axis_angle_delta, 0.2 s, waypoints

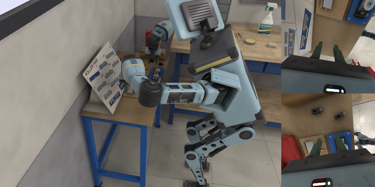R 468 -321 58, 1 -24 -97, -100 -1 -1, 44. L 528 143 112, 0 0 -100, -100 0 0, 37. Base. Camera 243 1217 951, 16 -78 -61, -98 -21 1

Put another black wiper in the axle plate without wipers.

right position: 0.8 -4.4 -0.1; rotation: -0.99 -0.13 -0.02 1.6
left position: 0.0 -0.1 -0.1; rotation: -0.20 -0.19 -0.96 0.4
base: 0.0 0.0 0.0
